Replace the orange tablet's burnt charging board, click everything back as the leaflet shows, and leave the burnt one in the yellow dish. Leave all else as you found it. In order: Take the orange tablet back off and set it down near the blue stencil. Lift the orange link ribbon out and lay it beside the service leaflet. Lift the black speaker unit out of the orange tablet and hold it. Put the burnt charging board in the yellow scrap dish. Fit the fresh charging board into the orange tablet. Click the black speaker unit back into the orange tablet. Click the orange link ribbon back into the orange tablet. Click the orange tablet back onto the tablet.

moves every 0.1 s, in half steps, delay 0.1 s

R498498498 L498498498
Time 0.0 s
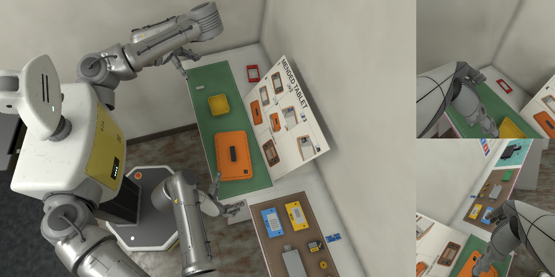C565 R504715300553556563550539423103t509490633i525612635m507613635r489613631e483651213 L469728443575558468466493406104t509510633i525388635m506387635r489387631e487653426

B499498504
B496492516
B493483531
B490475545
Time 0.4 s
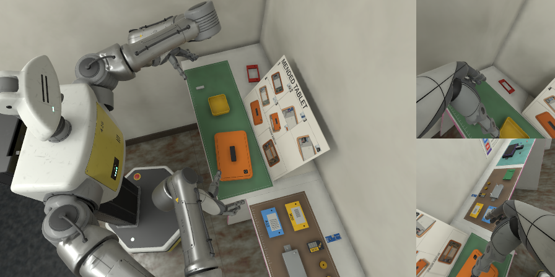C565 R504715302552557564551539424103t509490633i525612635m507613635r489613631e484651213 L466728443575558469468492406104t509510633i525388635m506387635r489387631e485653427

B488469557
B487465566
B486462570
B485462571
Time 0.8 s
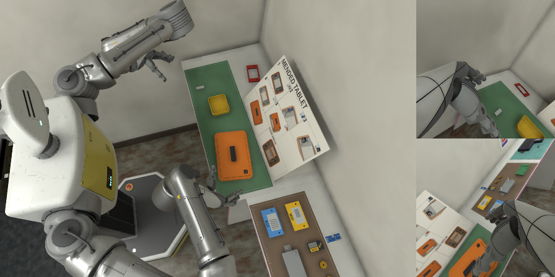C565 R502714309541556572563539433103t509490633i525612635m507613635r489613631e496651219 L441728442580558482483493402104t509510633i525388635m506387635r489387631e462653429

B486463568
B488467562
B489472552
B491479540
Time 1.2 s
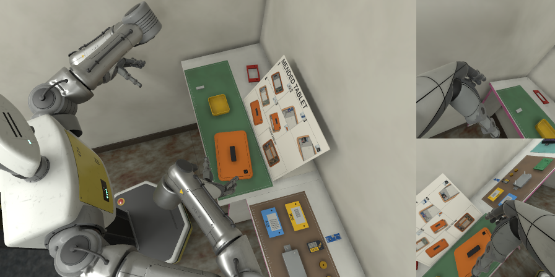C565 R497714318524556579576539449103t509490633i525612635m507613635r489613631e510651229 L408728435582558500506493400104t509510633i525388635m506387635r489387631e435653428

B494487525
hold
hold
B500500500
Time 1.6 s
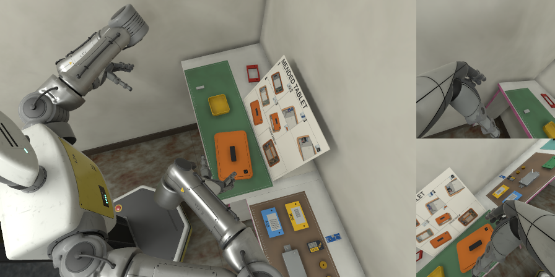C565 R495714321519556580579539453103t509490633i525612635m507613635r489613631e515651233 L400728432581558505512493401104t509510633i525388635m506387635r489387631e424653426

Ri499500500m500498500
Ri497500500m499479498r500489501
Ri494500500m498453484r499455493
Ri493500499m500441458r499437468
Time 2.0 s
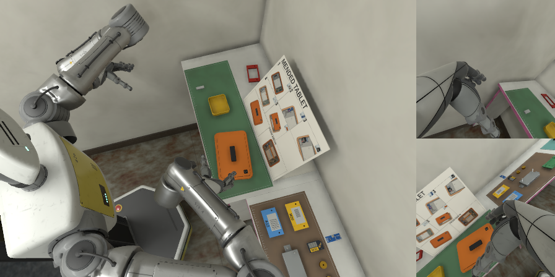C565 R495714321519556580579539453100t509490633i523612635m506600635r489607632e515651233 L399728432581558505512493401104t509510633i525388635m506387635r489387631e423653426

Rm501457454r500445443
Rm502481466r501474449
Rr501494475
Rm500499493r501499493
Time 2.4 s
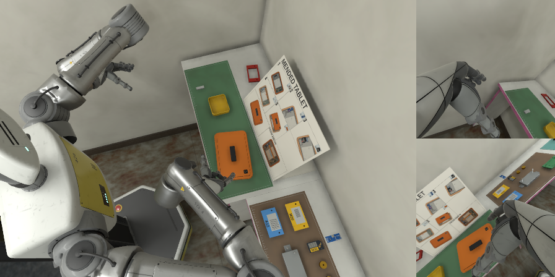C565 R495715321519556580579539453073t509490633i517612634m506547587r488543576e515651233 L400728432581558505512493401104t509510633i525388635m506387635r489387631e424653426

Rm500500495r501500497
hold
Rr500501498 Lt500503499i500495498m500498499
Lt498512495i500488494m500490495r500495497
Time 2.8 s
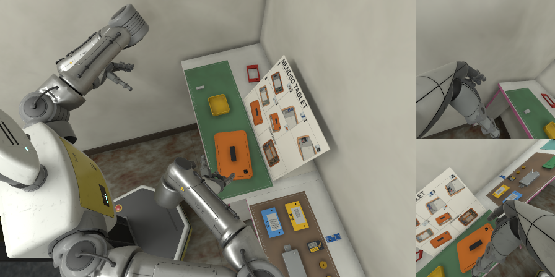C565 R495714321519556580579539453073t509490633i517612634m506547581r490543572e515651233 L399728432581558505512493401104t509510633i525388635m506387635r489387631e424653426

Lt498521490i500475484m500482489r500489494
Lt497525484i500472479m500476482r500475482
Lt498519486i500482484m500478482r500474480
Li500492491m500487488r500483485
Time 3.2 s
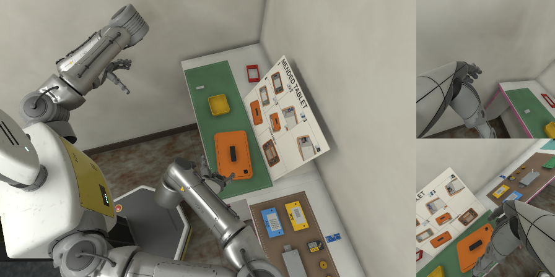C565 R495715321519556580579539453073t509490633i517612634m507547581r489543572e515651233 L399728432581558505512493401104t506534621i525362619m507366621r489369620e424653426

Lt500503496i500498496r500492492
Lm500499498
hold
R498500498500500502500t500504501i499493502 L497496496500502502500i500503503m500502502r500503502
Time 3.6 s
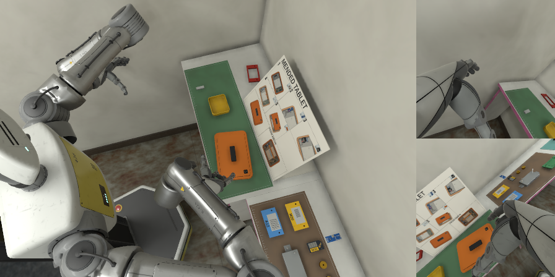C565 R495715321519556580579539453073t509490633i517612634m507547581r489543572e515651233 L399728432581558505512493401104t506539615i525358613m507357613r488357609e424653426

R495506497502506512500t501507501i499489502 L489482494498510511500t500496503i500507507m500506506r500506506e501468496
R493512495505512524500t502510500i500487501 L480466492494522524500t501493505i500510509m500509509r500509509e498430490
R489520496505516536500t502510500i500488500 L470444492493534538500t501491509i500511510m500511510r500511510e512406467
R485524497507522546500t502510500i500490497 L460420492493540550500t501488509i500511509m500511509r500511509e546412434
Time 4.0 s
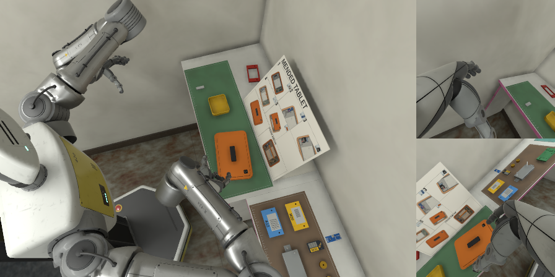C565 R494717321517557580571549450058t510499634i516599636m507547581r489543572e515652232 L396724431574567495502491400104t506535618i525366620m507364620r489364615e423647425

R487528496508528553500t502510497i500490493 L450394495493538560500t501489507i500509507m500511509r500511508e575434406
R487530498509530557500t502510494i500490491 L447376498497532566500t501490504i500506504m500506504r500505504
R485528499509532557500t502510491i500491491 L448366494498520565500t500495503i500502501m500501500r500505503
R484526501509534557500t502510491i500491495 L452364485502506561500t498495503i500508503m500503500
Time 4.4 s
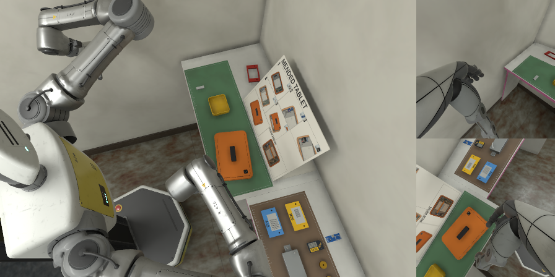C565 R491723321511558580534574442038t513512630i516585628m507547581r489543572e515657226 L384702429534591477483482403104t507522627i525376628m506376629r489375624e435631409

R484522503511536555500t502510494i501490497 L461364469506492552500t499510496i500502501m500502501r500501501
R485518505509538555500t502509497 L472364452511480545500t499506496r500501501
R485516505509538555500i500498500 L486366440518466539500t500502497m500501501
R485514507508540553500t501504500i500498500 L497370433525454536500t500497500
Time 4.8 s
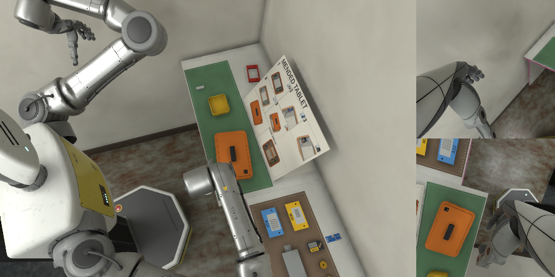C565 R488728322510558581485581444021t515523622i517575623m507547580r489543572e513666221 L375673422501599484499484401104t507526626i525379629m506377629r489377626e448628387

R487514509508542551500t500501501i500499500e492536479 L511382433536446528500t501495502e552608421
R490510512508542551500t499502501i502489497m500500498r500500498 L522398437545444522500t499486505i500508503m500504502e536654485
R491508514506542552500t500501500i500499500m500501500r500500499 L533422449554448514500t500470507i499517505m500509502e516664519
R491506516506542552500t501502499r501500500 L541438459559454509500t500500499i500498499m500499500e500654531
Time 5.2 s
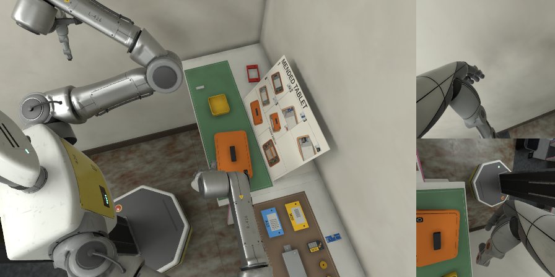C565 R486731324512558580445571457018t515525623i518573623m507547580r489543571e512673216 L377650410485599506534511407104t508519628i525380630m506379630r489377626e458648372

R491506516506542552500m500500501r500500501 L548452466566464503500e489644518
R495504515508544549500 L558462472571472498500e474642534
R497504515508544549500 L570472480575484496500e461644538
R500502518505544548500 L580482493575498498500e451648530
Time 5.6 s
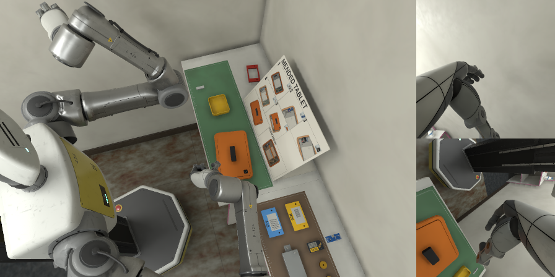C565 R485732327515561578412544483017t516527622i517573624m507547580r489543571e509682212 L388638404473584547556553437104t508517628i525379629m506378630r489377626e457678377

R502500520505544548500 L594496502573514498500t500501500e438654518
R506500519505544548500 L605510508569528501500e418656518
R508500519506544550500 L616528512558542505500e401652517
R508500519508546549500 L622546519545552510500e390640513
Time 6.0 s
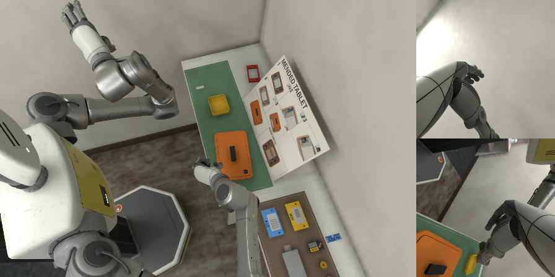C565 R487733331518566573402504520016t516527622i517573624m507547580r489543571e505690208 L412635405481542589551581473104t508519627i525378629m506378630r489377626e444709383

R512502518507546547500 L621564523525556515500e391620507
R514502518507544547500 L617576524512558522500e392588529
R516502519507544547500 L614578523503558528500e399564536
R518502519505546548500 L616576518501558535500e411560511
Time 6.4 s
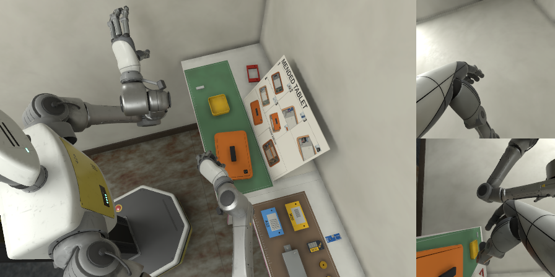C565 R490734335516570570420468551016t516527622i517573624m507547580r489543571e501699205 L439648410514525596528592472104t508520627i525378629m506378630r489378626e421734387

R521502516507546547500 L619568505503560538500e422550499
R521504514507546547500 L622560490506566540500e433532513
R523504514507546547500 L618562479503568538500e444518525
R523506516509546547500 L612568470497568537500e453508530
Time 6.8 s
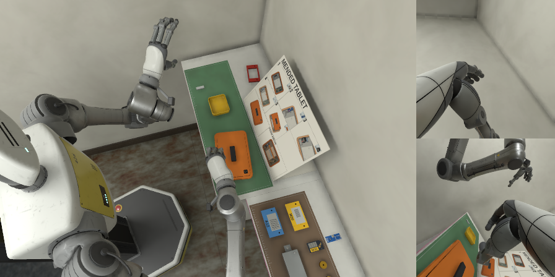C565 R495735338514573567452445569016t516527622i517574624m507547580r489543571e496706203 L463660411542530586493595471104t508520627i525378629m506378630r489378626e405743389

R525508513509544547500 L602576458491566536500e465502527
R525510512507544547500 L591580446486566535500e472498526
R524512510507546547500 L580584431480566534500e478496523
R524514510507546547500 L568584420474564534500e486492521
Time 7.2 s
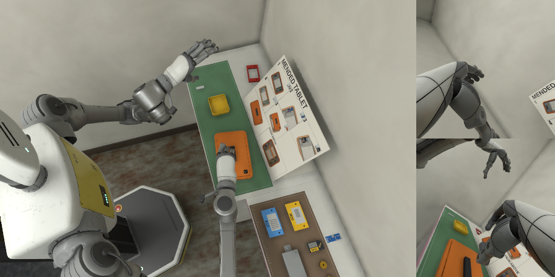C565 R502737341508574567506433574016t516527622i517574624m507547580r489543571e493712203 L490679399568551553451585480104t508520627i525378629m506378630r489378626e398744395

R524514508507546546500 L551580408472562532500e491492518
R522516508507546547500 L540578401469560530500e497494515
R520520508505546548500 L535588408466552533500e500496510
R518524507505546548500 L534602422465544537500
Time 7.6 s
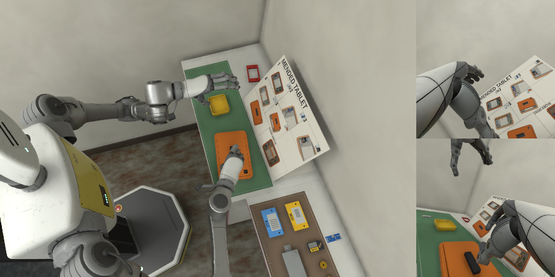C565 R507740342505573568548439563016t516527622i517574624m507547580r489543571e490718205 L500695380568571515429570490104t508520627i525378629m506378630r489378626e397742398

R515526505503544546500 L536618444467534541500
R511528504501544547500 L535630461468524545500
R507528505499542547500e493528538 L529632472466518545500
R505528503498540543500e495524540 L524632475466514545500
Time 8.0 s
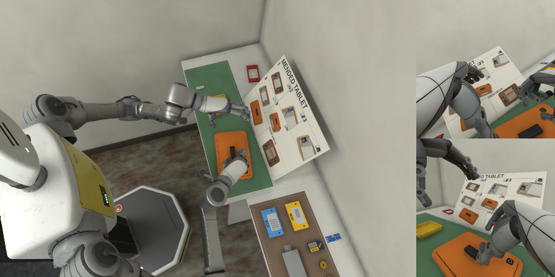C565 R511748343500573569587467536016t516527622i517574624m507547580r489543571e487726211 L509724365540589478408540497104t508520627i525378629m506378630r489378626e398741398

R501526504497534537500e497520539 L513618475469510541500
R498522502494530532500 L505600475470508534500
R496516501495522525500 L500578480475506527500
R496512501496516519500 L497556484481504520500
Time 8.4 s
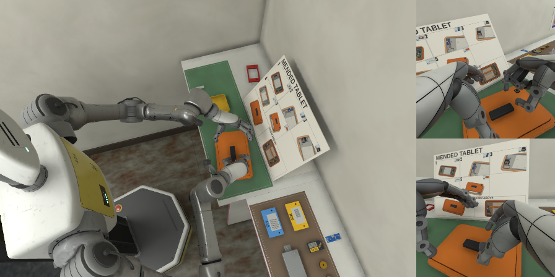C565 R512753344496573568598491515016t516527622i517574624m507547580r489543571e486730218 L511746359514589458401515498104t508520627i525378629m506378630r489378626e399742396

R498506500 L496528491490502512500
hold
R498498500500500500500
hold
hold
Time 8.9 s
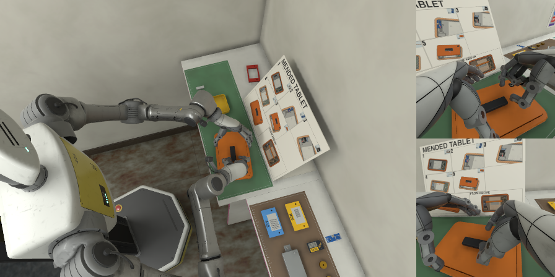C565 R512755344494574567600500508016t516527622i517574624m507547580r489543571e486732221 L510754357505586450400505499104t508520627i525378629m506378630r489378626e400742395

hold
R496496501
hold
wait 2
R496510509 L498516488
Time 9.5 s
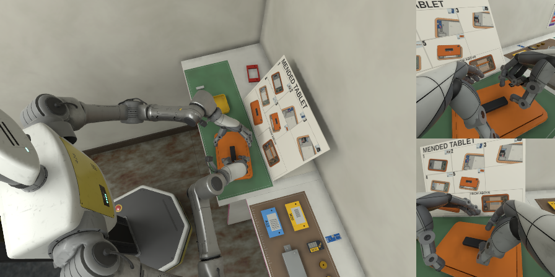C565 R511755344494574567600500508016t516527622i517574624m507547580r489543571e486732221 L510754357505586450400505499104t508520627i525378629m506378630r489378626e400742395

R496524519 L496534480500502498500
R497530525 L497538484
R496530523502502498500e490516522 L498532492
R496528513 L497524496
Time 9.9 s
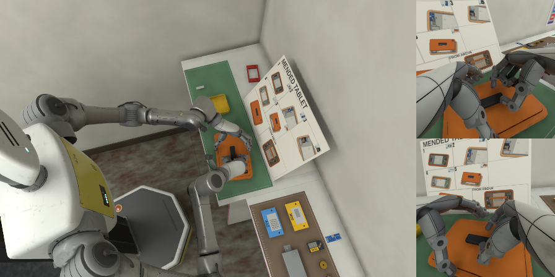C565 R511760348495574567600500508016t516527622i517574624m507547580r489543571e484734224 L510760354505586450400506500104t508520627i525378629m506378630r489378626e399744393

R496524503 L498516498
R498514498 L498512498
R500506500 L498512498
R500502500 L498518498
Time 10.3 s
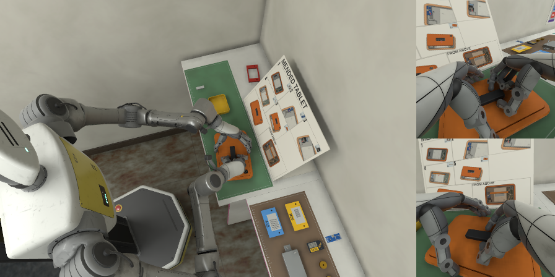C565 R511765349496574567600499507016t516527622i517574624m507547580r489543571e482737226 L510763354505586450400506500104t508520627i525378629m506378630r489377626e398745391

L498522498
L498522498t500499501
L496522499
Lt500498501r498501501
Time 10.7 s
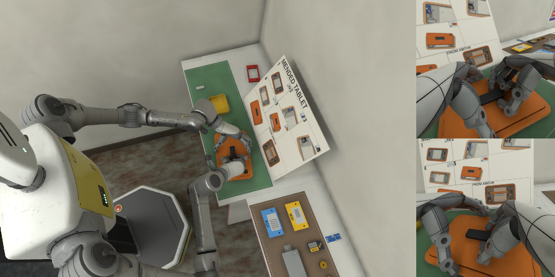C565 R511765349496574567600499507016t516528622i517574624m507547580r489543571e482737226 L510764354504586450400505500104t508521627i525378629m506378630r490376625e399745391

hold
Rt500501501i500498500 Lr497502501
Rt501504500i501495500 Lt500498501
Lt500497501r497503502
Rt501505500i501495500 Lr497504502
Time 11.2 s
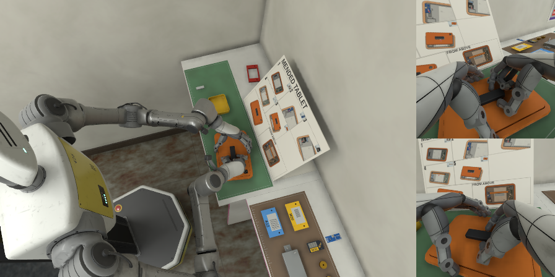C565 R511765349495574567600499507015t516528622i518572624m507547580r489543571e482737226 L510764354503587450400504500104t508520627i525378629m506378630r490375625e399745391

Rt500504500i500495500 L496520499499500496500t500497502
Rt501504501i499500500 Lr497506502
Rt501504500 L496520499
Rt501512496i502486494m500500499r500500499 Lt500497501r498504502
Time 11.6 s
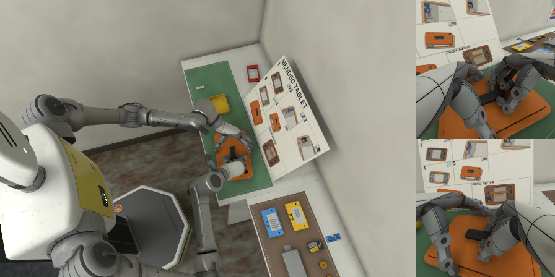C565 R511765349496574567600499507008t517533622i518568624m507547580r489543571e482737226 L510764354503587451400504500104t507521627i525378629m506378630r489375625e399745392

Rt502525489i505473485m500500497r500500497 Lt500498501r499501501
Rt504534482i508466476m500500496 Lr500501500
Rt503529486i506471481r500500497 Lr500502501
R498496502t503528487i505472483m500500497r500500497
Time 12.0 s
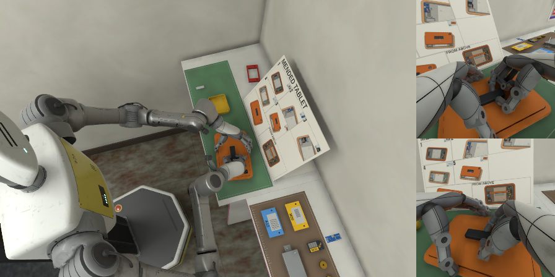C565 R511765349495574567600500507006t517534622i519566623m507547577r489543569e482737226 L510764354503587451400503500104t507522627i525378629m507378630r489374624e399745392

R498492502t503531485i506470480m500500497r500500497 Lr499501500
R498488502t504535482i507467477m500500497r500500497 Lr499502501
R498484502t504535482m500500497r500501497 Lt500498501
R498480502t504535482m500500497r500501497 Lr499501500
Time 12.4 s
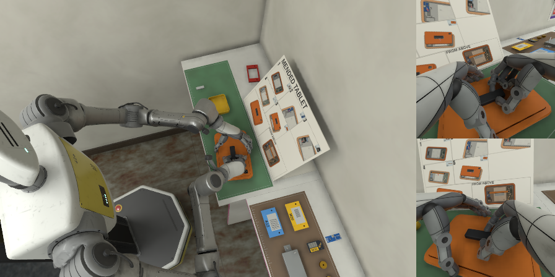C565 R511765349495574567600500507006t517535622i519566623m507547573r489544565e482737226 L511764354503587450400503500104t507522627i525378629m507378630r489374624e400745392

R500478502t504534482m500500497r500501497 Lr499502501
R500486500t504534482m500500497
R500492500t504532483i507468479m500501497r500501498 Lr500501500
Rt503527487i506472484r500501498 Lr500501500
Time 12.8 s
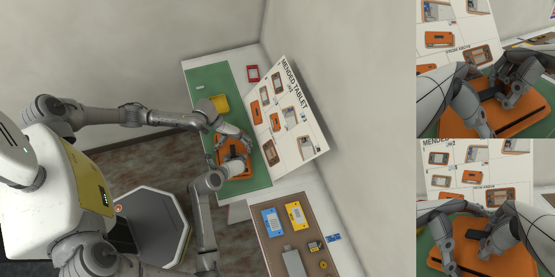C565 R511761349496574567600499507005t517535622i519567623m507547569r489545562e483736226 L510764354502587450400503500104t507523627i525377629m507377630r489375624e399744392

Rt502522491i504477488m500501497r500501497 Lt500497501
Rt501517493i503482491m500501498r500501498
Rt501516494i503483492r500502499
Rt501516494m500501500
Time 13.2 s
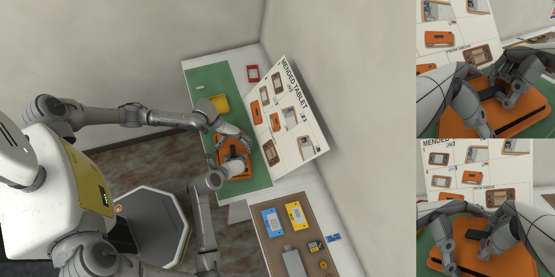C565 R511761349496574567600499507007t517534622i518566624m507548566r489546559e483736226 L510764354502587450400503500104t507522626i525377629m507377630r489375624e399744392

Rt501517494m500500501r500500501
Rt501517494
R500500500t501517494
Rt501517494
Rt501517493
Rt501517493
Rt501517493
R500490490t501517494 L496500499t500498501r500499500
R503472473t501517494e515478475 L496468499t500500501i500498499m500498499r500499499
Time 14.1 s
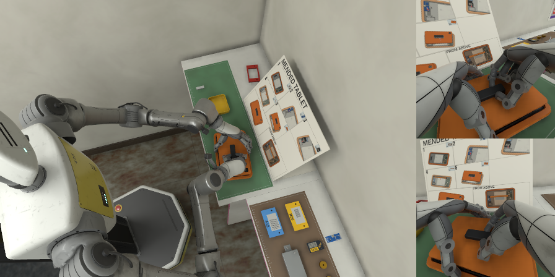C565 R511761349496574567600499507007t517534622i518566624m507549567r489547560e483736226 L510764354502587450400502500104t507522626i525377629m507377629r489374624e399744392

R504464446500498500500t501517494 L496438503497500494500t500503499i500496497m500496497r500498498
R506470417t501519493i503482491 L496420511494498499500i500496497m500495496r500498498
R507480399500498500500t502522491i505479489 L496446523491494506500t500503499
R510486394t502526489i505475486e488450394 L499496535488492511500
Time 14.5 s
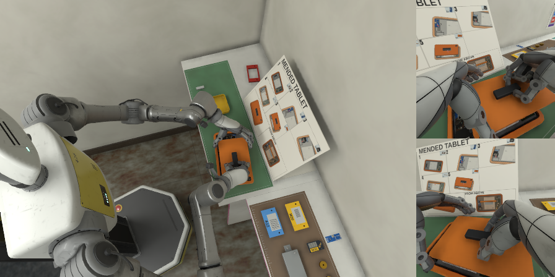C565 R513755335495574567600499508007t517534622i518566624m507549567r489547560e484731215 L510752356503585448400503499104t507524626i525373626m507373626r489372622e401742394

R510494396498498500500t503529486i506473483 L500522533490494510500
R510506396498498502500t503532484i507470481 L500516518
R509514398t504535482i507468478
R508520396500498500500t504535482e457448413 L496498501500500500500
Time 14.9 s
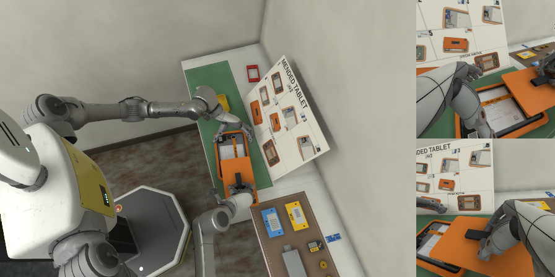C565 R515755312493574566600500510007t517534622i518566624m507549567r489547560e480720192 L510754361500582443400497495104t507526626i525372625m507372626r489372622e401741396

R508524407t504535482e459452426
R507532423500498500500t503530485i506471481e463468446
R505534450t502528486i505472483 L498500500
R500534478t502525489i505475486
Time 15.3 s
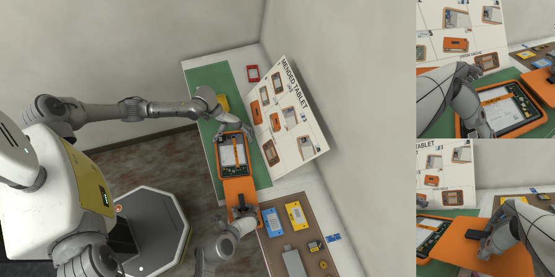C565 R517761294492574566599500511006t517535622i519566624m507549567r489547560e471710176 L510754361500582443400497495104t507526626i525372625m507372626r489372622e401741397

R497528496t502528486i505473483
R498518502t502524489i504477487r500501500
R498508502t501519492i503482491m500501499r500501499
Rt501518493
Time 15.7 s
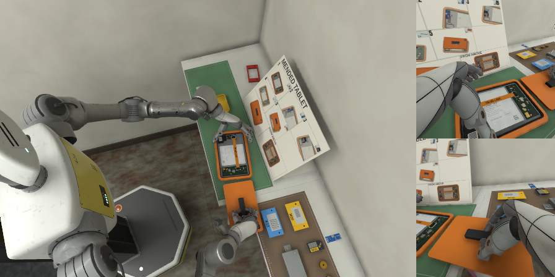C565 R518766292492574567599500511007t517535622i519567624m507549567r489547560e467713175 L510754361500582443400497495104t507526626i525372625m507372626r489372622e401741397

Rt501522491i504478489m501500500r500499500
Rt502525489i505475486m500499501
Rt503529487i506473484
Rt503530486i504471482r500500501 Li499501501m500501501
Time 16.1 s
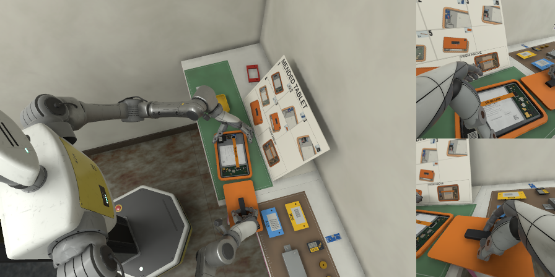C565 R518766292492574566599500511007t517535622i520566624m507549567r489546559e467713175 L510754361500582443400497495104t507526626i525372625m507372626r489372622e401741396

Rt503530486 Lt500497502i497504504m499513503r499509503
Rt503530486 Lt501491505i494509507m498557492r498545503
Rt503530486 Lt502487506i493513507m499573469r499577477
R496502501t503530486 Lt501487505i494512505m501560455r501571451
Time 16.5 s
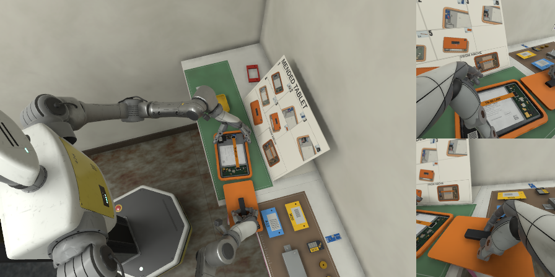C565 R518766292492574566599500511006t517535622i519566624m507548567r489547560e467713175 L510754361500582443400497495104t507520629i521377630m505409626r487400627e401741396

Rt503530486 Lt501492503i497508503m502527462
Rt503530486 Lr501510471
Rt503530486 Lr501501490
Rt503530486 Lr501500494
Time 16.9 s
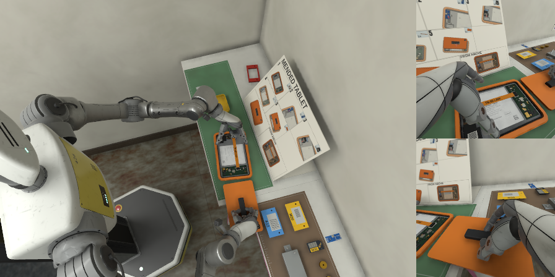C565 R518766292492574566599500511006t517535622i519566624m507548567r489547560e467713175 L510754361500582443400497495074t509510633i516388634m507452581r489457575e401741396

Rt501516494i502484492 Lt501496501i500504501
R496500501t500499500i500499500 Lt501493501i500508501
Ri500501500 Lt502490501i500510501
R496498501 Lt502490500i500510500
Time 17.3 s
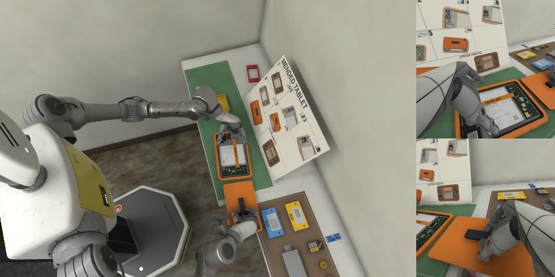C565 R518766292492574566599500511008t517533622i519567624m507548567r489547560e467713175 L510754361500582443400497495065t510505634i516394636m507453581r489457571e401741396

Rt500499500i500501500 Lt502491500i500505500
R498498500i500501500 Lt501498500i500504500
R498496500t499496500i500503500 Lt501497500i500504500
Ri500504500 Lt499500500i500501500m500500499
R497480505m500500501r500499501 Lt500499500m500500498r500500499
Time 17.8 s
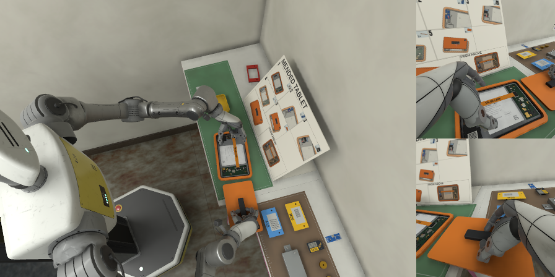C565 R518766292492574566599500511011t517531622i519569624m507548567r489547560e467713174 L510754361500582443400497495052t511496634i516403636m507453581r489457571e401741397

R498452509496500499500t500500501i499502500m500499506r500498505 Li500501500m500501500r500499500
R497446527487502498500t500501500r500499506 Li500501500
R496466554477504498500m500500506r500499506e574492557 Lm500501500r500499500
R496488572469506498500m500500507r500499506e585516589 Li500501500m500499500r500500501
